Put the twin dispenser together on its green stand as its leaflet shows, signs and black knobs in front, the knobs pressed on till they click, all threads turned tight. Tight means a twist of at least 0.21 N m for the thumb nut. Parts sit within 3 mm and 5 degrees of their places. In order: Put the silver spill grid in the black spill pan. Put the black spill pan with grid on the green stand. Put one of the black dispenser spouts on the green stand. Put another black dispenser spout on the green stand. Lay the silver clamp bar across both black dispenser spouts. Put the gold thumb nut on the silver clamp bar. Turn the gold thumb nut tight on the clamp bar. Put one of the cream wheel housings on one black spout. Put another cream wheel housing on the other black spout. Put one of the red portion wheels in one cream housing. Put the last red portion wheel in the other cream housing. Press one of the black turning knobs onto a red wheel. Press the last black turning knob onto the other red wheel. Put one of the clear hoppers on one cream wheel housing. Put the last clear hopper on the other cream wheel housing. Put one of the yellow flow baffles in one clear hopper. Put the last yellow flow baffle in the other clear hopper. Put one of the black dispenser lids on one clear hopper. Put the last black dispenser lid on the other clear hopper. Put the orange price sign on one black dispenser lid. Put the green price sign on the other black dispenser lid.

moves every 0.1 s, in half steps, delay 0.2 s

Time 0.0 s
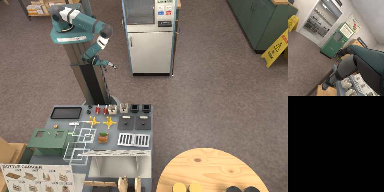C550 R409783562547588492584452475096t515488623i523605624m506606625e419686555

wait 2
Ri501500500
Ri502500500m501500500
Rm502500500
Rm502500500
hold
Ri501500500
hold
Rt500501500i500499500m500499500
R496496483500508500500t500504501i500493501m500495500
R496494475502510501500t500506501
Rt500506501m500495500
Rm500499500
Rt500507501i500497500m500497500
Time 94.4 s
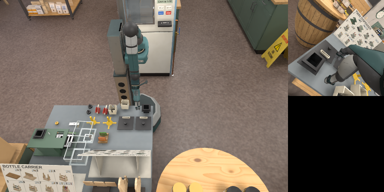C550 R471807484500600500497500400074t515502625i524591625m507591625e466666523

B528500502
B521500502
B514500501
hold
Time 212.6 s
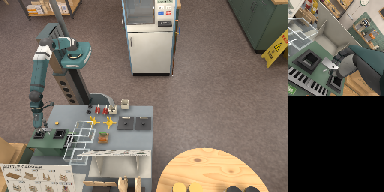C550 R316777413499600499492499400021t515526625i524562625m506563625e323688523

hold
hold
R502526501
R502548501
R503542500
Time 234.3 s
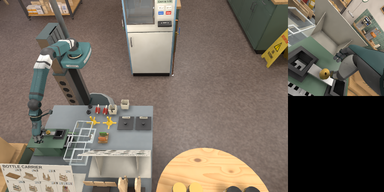C550 R312787405498600500491500400045t511521623i523581626m506580625e321702515

R525500514501498498500
R527500500t504500500
R526502491500500497500t504503500
R521502482t503504500
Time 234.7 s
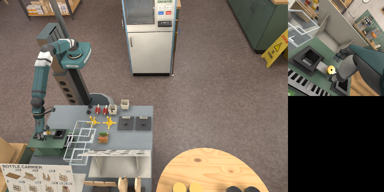C550 R316787409499600500492500400056t512509625i523581626m506580625e322697518

R514498475
R502498470t501505500
R491500471t500505500
R479500476t498506500
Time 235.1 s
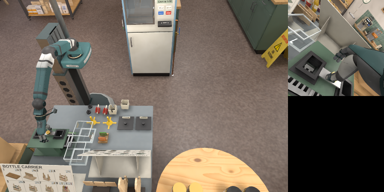C550 R320787405500600500492500400056t516510625i523581626m506580625e324700516

R471500485500500503500t496506499
R466502499500500503500t493505499
R468502512500500503500t491501499
R476502524t491496500
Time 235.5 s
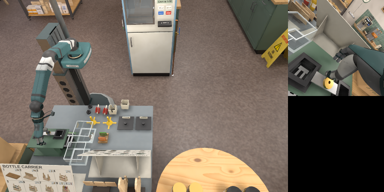C550 R316787401499600501492500400047t521518624i523581626m506580625e323706514

R485502529t493493501
R491502522500500500500t496491501
R498500509500500500500t499491501
Rt503496500
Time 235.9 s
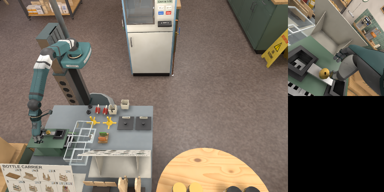C550 R312787405498600501491500400047t511518624i523581626m506580625e321702515

R500500500t504499500
R502500504
R507500514t503501500
R514500520
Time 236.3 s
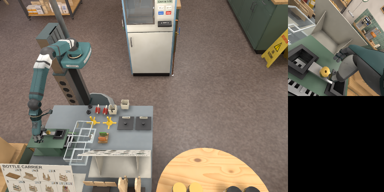C550 R311787406498600501491500400053t513513624i523581626m506580625e321701516

R523498520t504500500
R529498515500498497500
R531500501t505500501
R529502491t505501501
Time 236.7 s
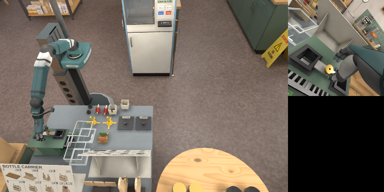C550 R315787409499600500492500400053t512513624i523581626m506580625e322697517

R521500479500500497500t503502500
R514500472
R501500469t499501500
R491502471t497500500
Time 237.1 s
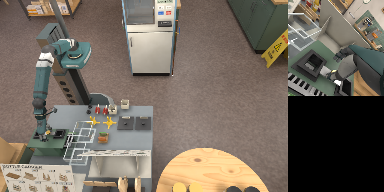C550 R320787407500600500493500400053t518513625i523581626m506580625e324698517

R479500479500500503500
R469500486t495501500
R466500499500502503500
R467500511t490498500
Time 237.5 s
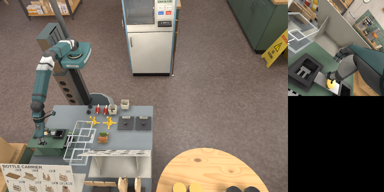C550 R318787401500600501493501400052t522514625i523581626m506580625e324705514

R475502526t490495500
R487502533500500503500t492492500
R501502535t496491500
R512500532t501496500
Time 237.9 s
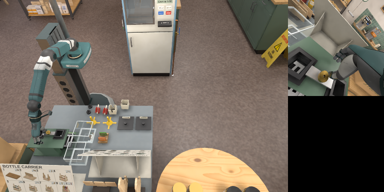C550 R312787404498600501491501400048t512518624i523581626m506580625e321704514

R523500523498498499500t504500500
R528500514t505501500
R531500501500498497500
R531498490t502501500
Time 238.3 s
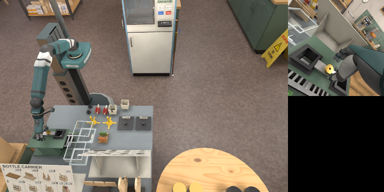C550 R315787409499600500492500400054t512512624i523581626m506580625e322697518

R524500479
R515500471501500498500t501503500
R502500467
R490500469t499504500
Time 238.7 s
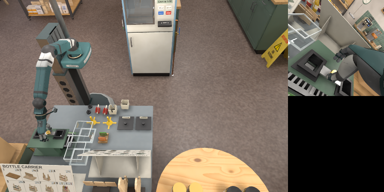C550 R320787407500600500493500400054t516511625i523581626m506580625e324698517

R477500477499500502500
R469500486499502502500t497503500
R466500499500502503500t493503499
R467502511t491500499
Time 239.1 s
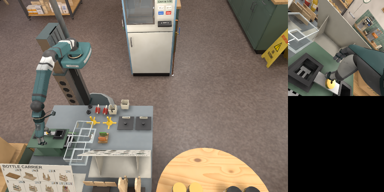C550 R318787401500600500492500400051t522514625i523581626m506580625e324705514

R476502524500500503500t490496500
R485502532t491492500
R501500535t496491500
R512500532t500494500
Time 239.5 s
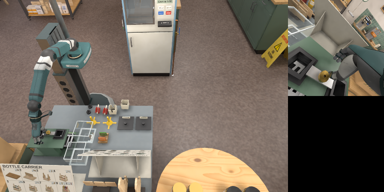C550 R312787404498600500491500400046t512520624i523581626m506580625e321704514

R521500524t504498501
R528500514500498497500
R531500501t503501501
R531498490
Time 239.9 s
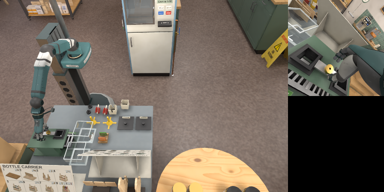C550 R315787409499600500492500400054t513512624i523581626m506580625e322697518

R524500479501498498500t501501500
R515500471t501503500
R502500467t501503499
R488500468
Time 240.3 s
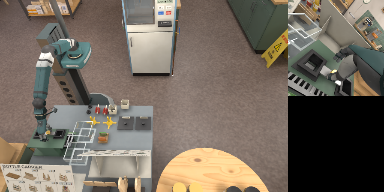C550 R320787407500600501493501400054t515511625i523581626m506580625e324698517

R477500477499502502500t499503499
R469500486
R466500499499502502500t493502500
R465500509500500503500
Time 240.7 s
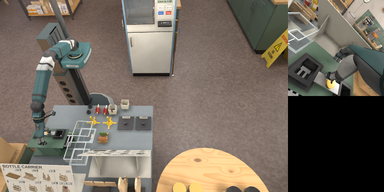C550 R318787402500600501492501400053t523512624i523581626m506580625e324705514

R467500522500500503500
R474502530t482497501
R492506527t482490501
R508500509t492493500
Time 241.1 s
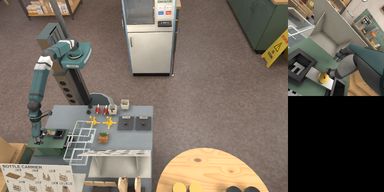C550 R311787403499600501490500400043t520523623i523581626m506580625e321704514

Rt500497500
R503500500t505499500
R503498503t505500500
R508498512t503500500
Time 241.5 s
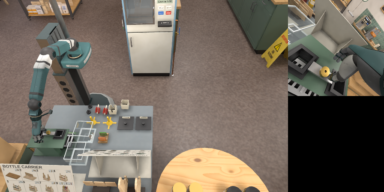C550 R311787406498600501491500400052t511513624i523581626m506580625e321701516

R513500522t503500500
R520498523
R528500517500498497500t504500501
R531500501
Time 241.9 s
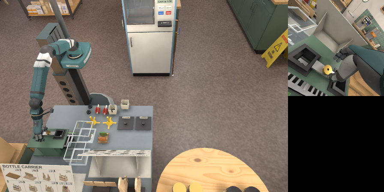C550 R313787409498600500491500400052t513513624i523581626m506580625e321698517

R529500488t503501500
R523500477500498497500
R514502472
R502500467500500500500t499502500
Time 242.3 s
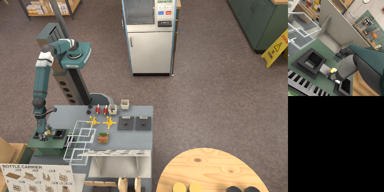C550 R319787408500600500493500400053t517512625i523581626m506580625e324697517

R490500469t498501500
R477500477
R469500486499502502500t496500500
R466500499t493500500
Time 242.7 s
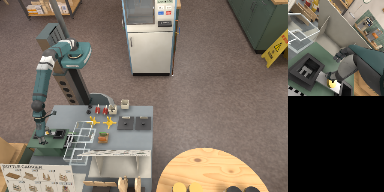C550 R319787402500600501493501400052t519514625i523581626m506580625e324704514

R465502512500500503500t489500500
R472504526500500503500t488496500
R485504535t488491500
R504500535t495491500
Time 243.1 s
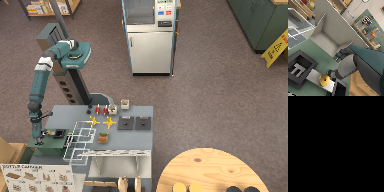C550 R313787402499600501491501400045t517520624i523581626m506580625e322706514

R513498530t502497500
R523500523501498498500t505500500
R528500514
R531500501500498497500
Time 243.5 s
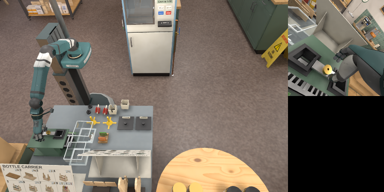C550 R313787409498600500491500400054t511512624i523581626m506580625e321698517

R531500490t502501500
R524500479t502502500
R515500471
R502500467500500500500t501503500
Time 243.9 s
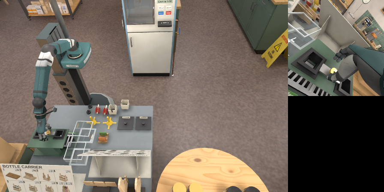C550 R319787408500600500493500400054t515511624i523581626m506580625e324697517

R490500469t499503500
R477500477
R469500486500502503500
R465500501t494501500
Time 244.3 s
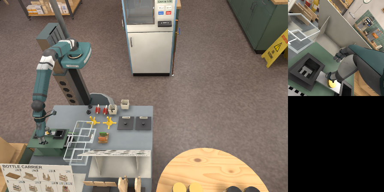C550 R319787402500600500493500400052t519513624i523581626m506580625e324704514

R465500512t490500500
R476504524500500503500t490496500
R487504533t490492500
R501502535t495491500
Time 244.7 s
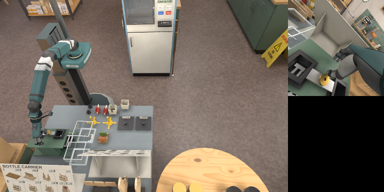C550 R313787402499600501491501400045t517521624i523581626m506580625e322705514

R510498531t499494500
R521500524t504498500
R526500515500498497500t505500500
R520500507t504501500
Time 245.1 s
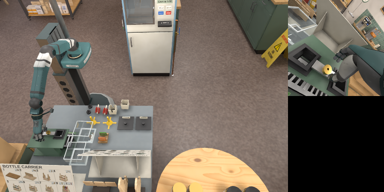C550 R312787408498600500491500400053t510513624i523581626m506580625e321698517

hold
hold
hold
R502500504499490507500i500490500m500495500
R503500508500478516500
